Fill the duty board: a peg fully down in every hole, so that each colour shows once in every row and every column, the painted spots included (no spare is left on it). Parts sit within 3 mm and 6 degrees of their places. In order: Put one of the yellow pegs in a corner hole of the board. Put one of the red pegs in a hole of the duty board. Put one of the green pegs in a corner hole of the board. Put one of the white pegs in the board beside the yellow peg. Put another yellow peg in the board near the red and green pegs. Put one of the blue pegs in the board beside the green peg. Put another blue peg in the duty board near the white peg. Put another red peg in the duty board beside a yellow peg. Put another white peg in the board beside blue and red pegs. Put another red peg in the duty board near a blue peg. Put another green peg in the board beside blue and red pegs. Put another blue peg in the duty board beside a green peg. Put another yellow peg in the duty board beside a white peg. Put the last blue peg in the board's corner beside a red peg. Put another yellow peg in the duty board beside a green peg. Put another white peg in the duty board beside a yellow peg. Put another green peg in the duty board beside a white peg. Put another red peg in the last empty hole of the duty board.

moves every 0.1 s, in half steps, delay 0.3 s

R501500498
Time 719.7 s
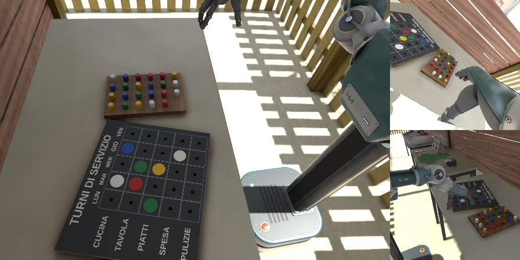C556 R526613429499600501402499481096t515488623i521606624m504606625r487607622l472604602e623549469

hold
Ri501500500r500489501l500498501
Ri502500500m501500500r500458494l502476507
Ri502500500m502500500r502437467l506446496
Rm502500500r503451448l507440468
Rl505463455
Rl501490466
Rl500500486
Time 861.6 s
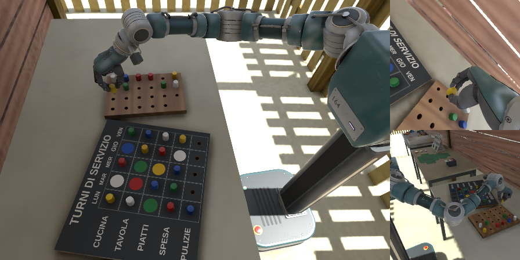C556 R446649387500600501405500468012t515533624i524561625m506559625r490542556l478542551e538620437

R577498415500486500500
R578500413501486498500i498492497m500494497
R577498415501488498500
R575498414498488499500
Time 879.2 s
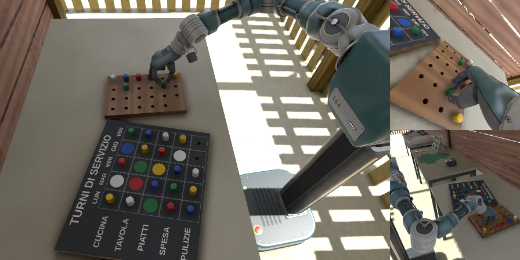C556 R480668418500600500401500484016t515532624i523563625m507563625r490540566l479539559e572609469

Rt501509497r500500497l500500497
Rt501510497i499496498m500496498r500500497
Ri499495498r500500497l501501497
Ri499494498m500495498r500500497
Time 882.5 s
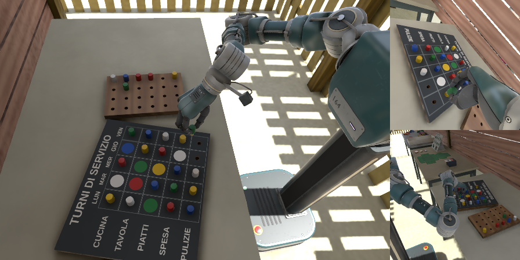C556 R509652350500600500414500448013t515533624i524561625m507561625r490543556l478542551e544631439

R508536490
R503518497
hold
hold
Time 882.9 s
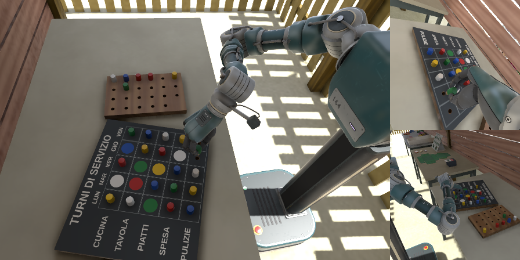C556 R513662342500600500417500444013t515533624i524561625m507561625r490543556l478542551e545636434

hold
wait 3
R501502498
R501504496
R501508496
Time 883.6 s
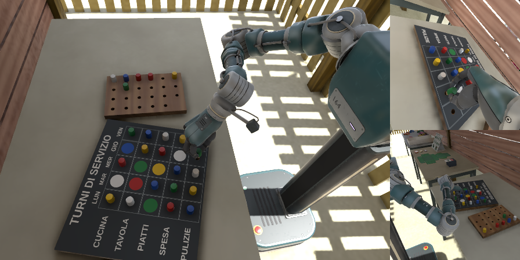C556 R513663342500600500417500444013t515533624i524561625m507561625r490543556l478542551e546637435

R503510497
R503512499
R503512499
R503512499
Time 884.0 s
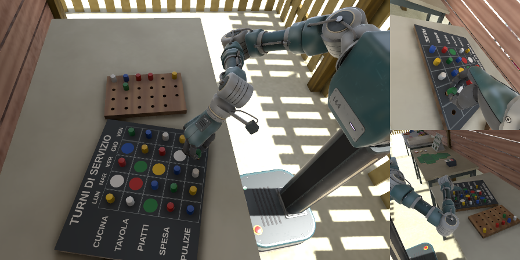C556 R513665341500600500417500444013t515533624i524561625m507561625r490543556l478542551e546637434

R503512499
R503510499t502509498i498494498
R501510498
R501508498
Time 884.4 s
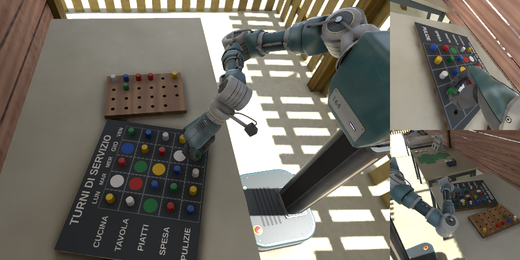C556 R513667342500600500417500444013t515533624i524561625m507561625r490543556l478542551e547638435

R503504499
hold
hold
hold
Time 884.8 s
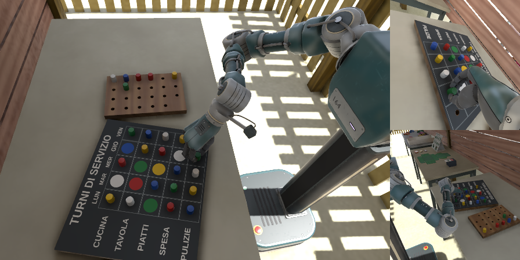C556 R512669342500600500417500444013t516533624i523561625m506561625r490543556l478542551e548639435

Rt500506498i500496499m500498499
R501500498t500501500i500499500m500499500
Rt500499500i500501500m500501500
Rt500499500i499502500m500502500
R503496499t500498500i500502500m500503500
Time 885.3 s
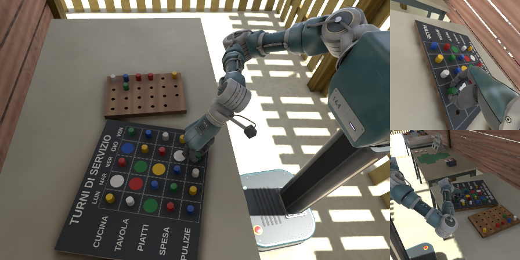C556 R512669342500600500417500444014t515532624i524561625m507561625r490543556l478542551e548639435

R503488499t500498500i500503500m500503500
R502466501t500493500i500507500m500507500r500499502l500499502
R498448506t500492500i500507500m500507500r500499504l500499503
R487438525499504502500r500497505l501498506e489464519
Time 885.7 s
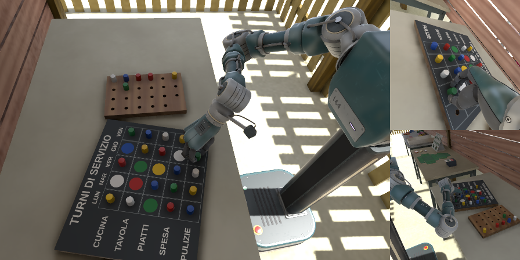C556 R512667342500600500417500444020t515529624i523565625m507565625r490543556l478542551e547639435

R474446548500508500500r500499506l500499504e499456540
R461460575500512500500l500500503
R451476591500514500500r500501503l500500502
R447490600500516500500r500500502
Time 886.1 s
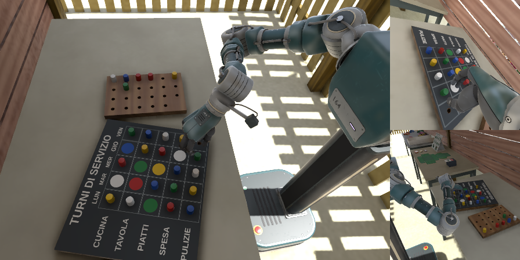C556 R509656348500600500415500447033t515522624i523571625m507571625r490540563l478540556e545633438

R447496602500516500500r500500502
R447500600502514501500l501500501
R445500599502514501500r500500501
R445500599500516500500
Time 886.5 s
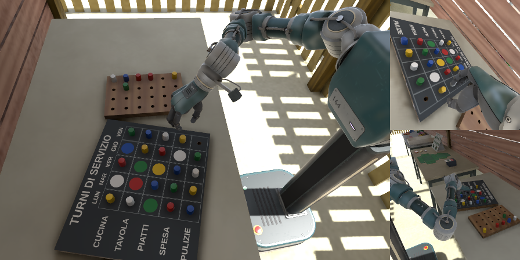C556 R499654366500600500410500455034t515522624i523571625m507571625r490541565l478540558e553624452

R447500602500516500500l500499501
R447500602502516501500
R445500599502516501500
R445504599500516500500
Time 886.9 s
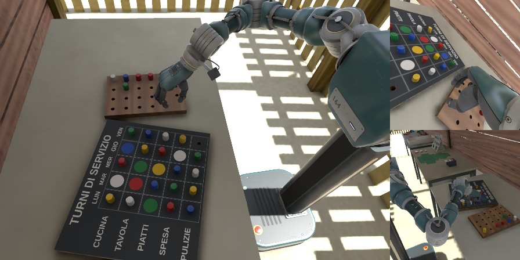C556 R488654387500600500406500465034t515522624i523571625m507571625r490541566l479540559e561617461

R447508600500516500500
R448512598501514503500
R452514593501514503500e506486506
R459520579502512501500
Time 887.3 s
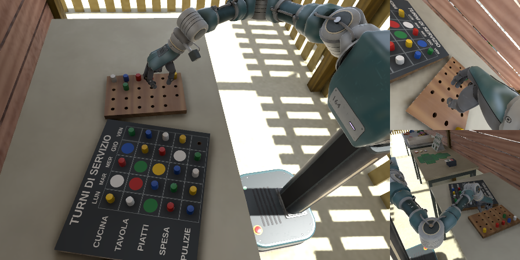C556 R477655408501600500403500475034t515522624i523571625m507571625r490541566l478539560e566612465

R470524559500510500500
R482524534
R492518516
R499508504502502501500
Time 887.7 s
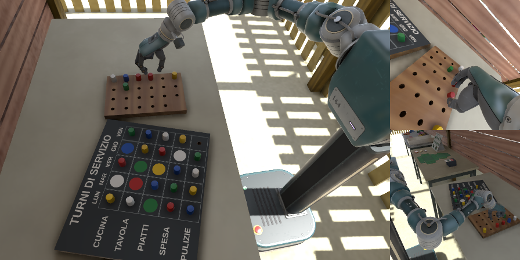C556 R468659425500600500401500483034t515522624i523571625m507571625r490541566l478539560e566611466

hold
hold
hold
R503514499t500503500i500497500m500498500
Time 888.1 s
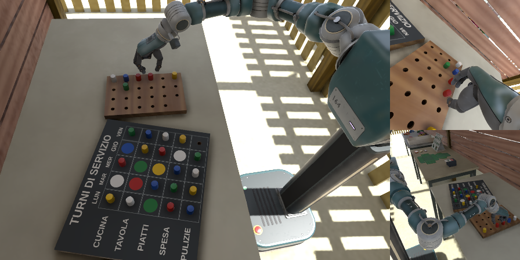C556 R467662427500600500401500485034t515522624i523571625m507571625r490541566l478539560e566612465

R503528499t500508500i500492500m500492500
R503534499t500507500i500494500m500494500
R503528499t500505499i500498499m500498499r500500499l501500499
R503518499t500501500i500498500m500499500r500499500l501500500
R503510499t500503500i500496500m500496500
